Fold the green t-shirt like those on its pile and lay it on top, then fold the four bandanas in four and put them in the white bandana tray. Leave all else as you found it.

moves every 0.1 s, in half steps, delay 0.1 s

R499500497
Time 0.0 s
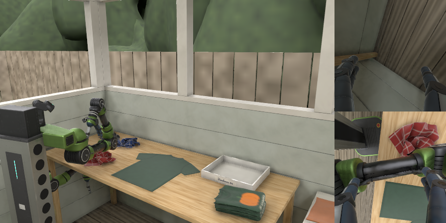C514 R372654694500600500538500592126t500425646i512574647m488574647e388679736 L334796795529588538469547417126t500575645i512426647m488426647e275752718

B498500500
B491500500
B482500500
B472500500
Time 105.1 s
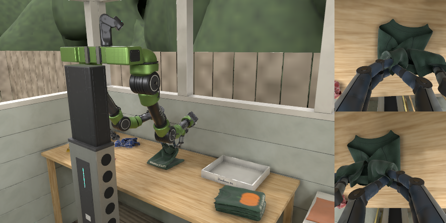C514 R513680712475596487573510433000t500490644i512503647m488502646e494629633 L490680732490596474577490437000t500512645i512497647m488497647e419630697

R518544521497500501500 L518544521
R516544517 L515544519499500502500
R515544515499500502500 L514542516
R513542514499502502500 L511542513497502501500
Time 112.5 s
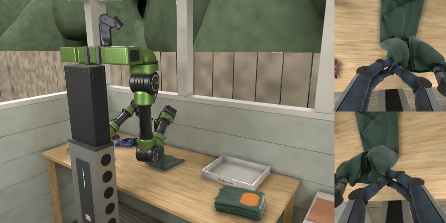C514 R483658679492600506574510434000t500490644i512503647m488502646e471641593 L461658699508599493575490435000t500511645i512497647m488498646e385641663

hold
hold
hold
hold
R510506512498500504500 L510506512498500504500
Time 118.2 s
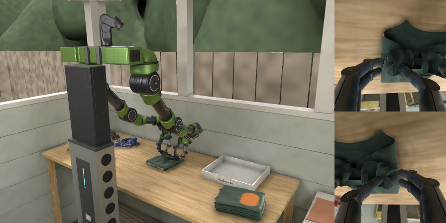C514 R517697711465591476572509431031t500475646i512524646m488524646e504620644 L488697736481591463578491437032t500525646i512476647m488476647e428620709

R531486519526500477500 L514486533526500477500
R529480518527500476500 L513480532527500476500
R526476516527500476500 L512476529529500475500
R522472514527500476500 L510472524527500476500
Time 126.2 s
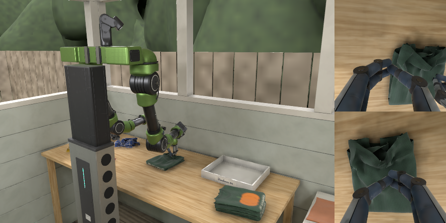C514 R503696714497599511575510435000t500497643i512505646m488505646e482638618 L484691746512599498574490434000t500502643i512494646m488495646e409635692

R484522517 L485498528
hold
hold
Li500501500
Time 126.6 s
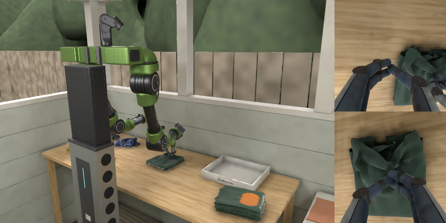C514 R501699717496599511575510435000t500497643i512505646m488504646e482637620 L482690751512599498574490434000t500503643i512493646m488495646e410634695

R498500499
hold
R500500500
R507500508
R514502516 Li500501500
R523502526t500503499i500497499m500498499
R525502529t500512495i500491496m500491496
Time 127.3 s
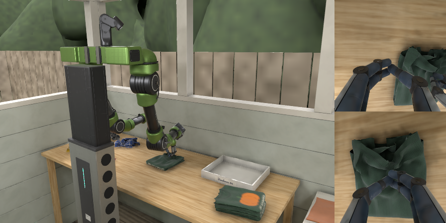C514 R501698718496599512575510435000t500497643i512505646m488504646e483636621 L482690751512599498574490434000t500503643i512494646m488494646e410634695

R530502534t500519489i500485492m500485492 Li500501500
R531504535t500518489i500485492m500485492 Lt500500501
R534504538t500517490i500485492m500485492 Li500501500m500501500
R535504541 Lt500499500
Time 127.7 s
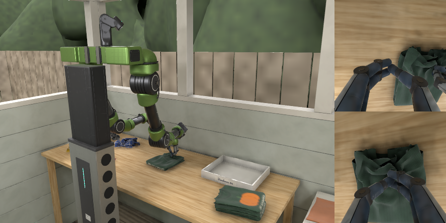C514 R506699723496599511575510435000t500501642i512503645m488503645e486634627 L482690751512599498574490434000t500504644i512494646m488494646e410634695

R537508542
R537510545
R542514549 Li500502499
R545512551
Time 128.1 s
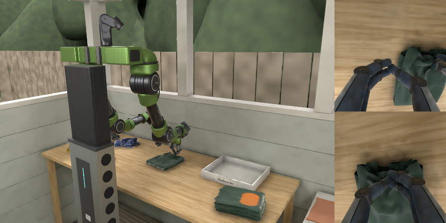C514 R512700730496599511575510435000t500501642i512503645m488503645e492628638 L482690751512599498574490434000t500503644i512494646m488494646e410634695

R546508549
R543500543
R535476528
R528450511
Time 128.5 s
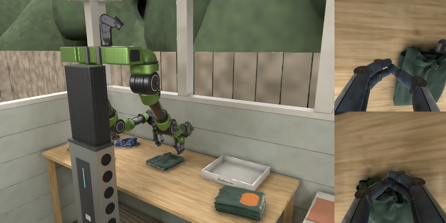C514 R518702737496599511575510435000t500501642i512503645m488503645e497620646 L482690751512599498574490434000t500503644i512494646m488494646e410634695

R525438495t500515491 Lt500499500m500502499
R525442486t500510494i500490495m500490495
R526460477t500504498i500495498m500495498
R525478470t500498501i500501500m500500501
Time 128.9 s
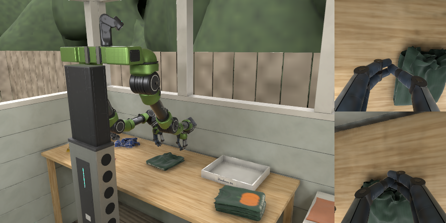C514 R523694738496599512575510435000t500501642i512503645m488503645e499620646 L482690751512599498574490434000t500503644i512494646m488495646e410634695

R525488461t500496502i500502501m500502501
R526494455t500497500
R524496451t500498500i500501500
R524496450t500498500
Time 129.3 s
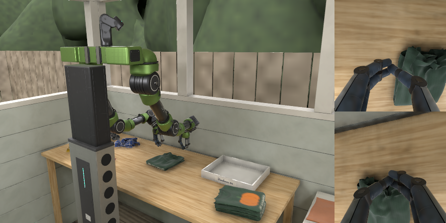C514 R527691733496599512575510435000t500498643i512505646m488505646e499623642 L482690751512599498574490434000t500503644i512494646m488495646e410634695

R524498447
R524498447
R522500446
R521500448m500501500
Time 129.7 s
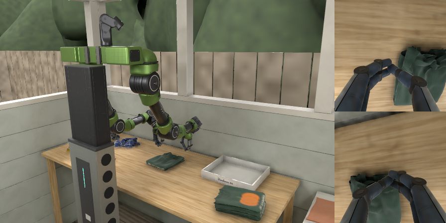C514 R531690726496599512575510435000t500497643i512505646m488504646e499626636 L482690751512599498574490434000t500503644i512494646m488495646e410634695

R515502458
hold
hold
hold
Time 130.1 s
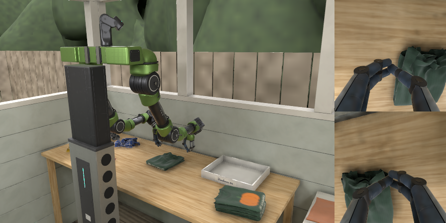C514 R534690719496599512575511435000t500497643i512505646m488505646e499629631 L482690751512599498574490434000t500503644i512494646m488495646e410634695

hold
R486500504 L518502491498500499500
R471500512499500502500 L539502482497500501500
R457502518497500505500 L559502475496500500500
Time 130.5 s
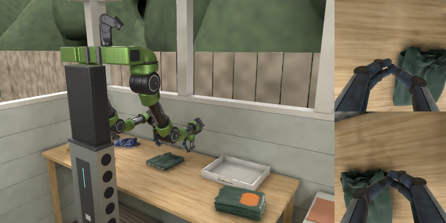C514 R534690719496599512575510435000t500497643i512505646m488505646e499629631 L483690750512599498574490434000t500503644i512494646m488495646e410634695

R451504519496500507500 L568504470495500502500
R451508519496500507500 L569504469493500501500
R457510518498500508500 L566508469493500501500
R466514514498500508500 L554510474493500501500
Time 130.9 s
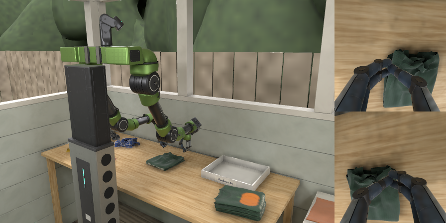C514 R526691722493599509575512435000t500497643i512505646m488505646e497629633 L495691746511599494574488434000t500503644i512494646m488495646e417631697

R477520508 L540514480493500501500
R486528504 L524522488
R493536501499500502500 L512532495
R496540498 L504542497
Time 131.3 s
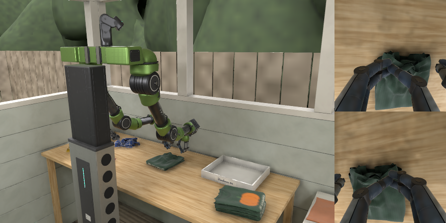C514 R523694723490599509574513434000t500497643i512505646m488505646e496628635 L500693743510599491575487435000t500503644i512494646m488495646e420629699

R498538499 L500546500500500500500
R498530499 L498538499
hold
hold
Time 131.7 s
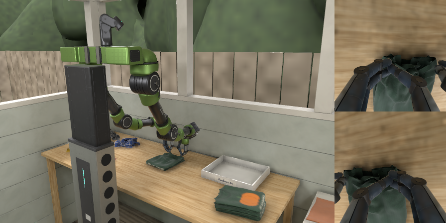C514 R523700723490599508574513434000t500497643i512505646m488505646e497627636 L500700743510599491575487435000t500503644i512494646m488495646e422627700

Lt500494498i500504498m500504498
Lt500486493i500510495m500511495
R499500497 Lt500479488i500516492m500517492
Li500516492
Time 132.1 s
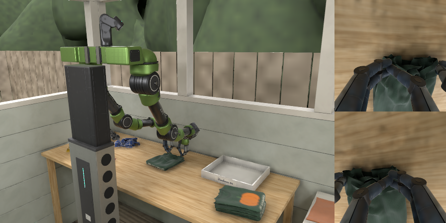C514 R523700723490599509574513434000t500497643i512505646m488505646e497627636 L500700743510599491575487435000t500500643i512495646m488495646e422627700

hold
R498502499 L499502497m500515492
R498504499
L499504497
R498504499 L498504499
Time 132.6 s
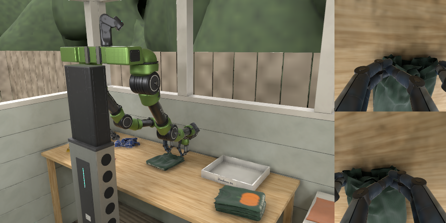C514 R523700723490599508574513434000t500497643i512505646m488505646e497627636 L500700743510599491575487435000t500498642i512496645m488496646e422627700

R498504499 L498504499
R497506501 L498504499
L498504499
R497504501m500501500 L498504499
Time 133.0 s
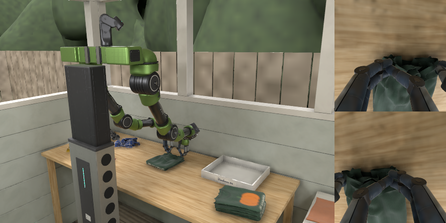C514 R523701723490599508574513434000t500497643i512505646m488505646e497627636 L500701743510599491575487435000t500498642i512496645m488496646e422627700

R498504499t500503499i500497499m500497499 L498504499
R498506499t500512494i500490495m500491495 L499506497
Rt500518489i500485492m500485492
R498504499t500517490 L501506498
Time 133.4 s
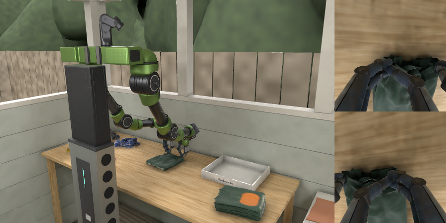C514 R523702724490599508574513434000t500500642i512503645m488503645e498627636 L500702743510599491575487435000t500498642i512496645m488496646e422627701

R498504499i500486493 L500506500
R498504499m500486493
R498504499 L498504499
R498504499t500515492i500486493 L499504497
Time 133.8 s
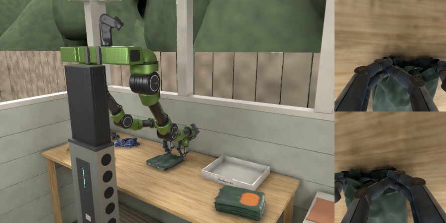C514 R523702724490599508574513434000t500501641i512503645m488503645e498627637 L500702743510599491575487435000t500498642i512496645m488496646e423627701

R498504499m500486493 L499506497
R498504499 L499506497
R498504499 L498506499
R498504499 L498506499
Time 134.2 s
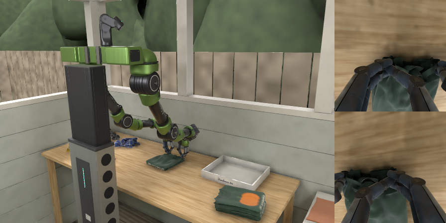C514 R523703724490599509574513434000t500502642i512503645m488503645e498626637 L500703743510599491575487435000t500498642i512496645m488496646e423627701

R498504499
R498504499 L499504497
R498504499 L499504497
R498504499 L499504497
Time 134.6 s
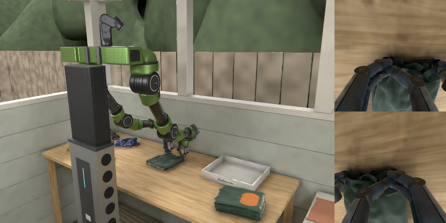C514 R523703724490599508574513434000t500502642i512503645m488503645e498626637 L500704743510599491575487435000t500498642i512496645m488496646e423627701

R498504499 L498504499
R498504499 L500506500
R498504499
hold
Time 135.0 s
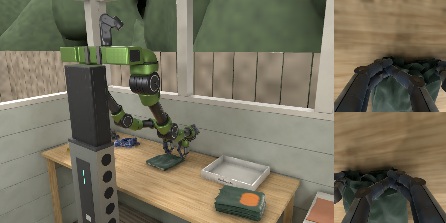C514 R523704724490599508574513434000t500502642i512503645m488503645e498626637 L501704743510599491575487435000t500498642i512496645m488496646e423626701

L499504497
hold
hold
hold
L498500499
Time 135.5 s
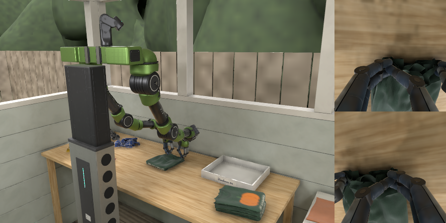C514 R523704724490599508574513434000t500502642i512503645m488503645e498626637 L501705743510599491575487435000t500498642i512496645m488496646e423626701

R498502499
R498504499 L496502500
R498506499 L494504503
R501506498 L491506504
R502506496 L489504508
R505504496 L488502510
